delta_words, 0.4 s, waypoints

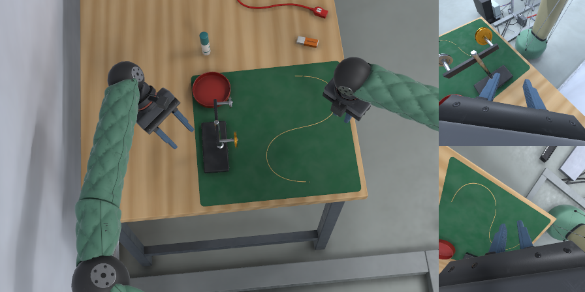R 222 1541 676, 0 100 -1, 76 -1 -65, 23. L -193 1524 620, 56 71 -43, -70 13 -70, 50. Camera 1688, -6 93 36, 100 6 0

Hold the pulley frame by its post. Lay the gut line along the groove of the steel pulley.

R left 28 down 100 away 46 tipaway 1 cw 18 close 9 L right 51 down 75 away 44 tipnear 16 ccw 16 tipright 10 close 6
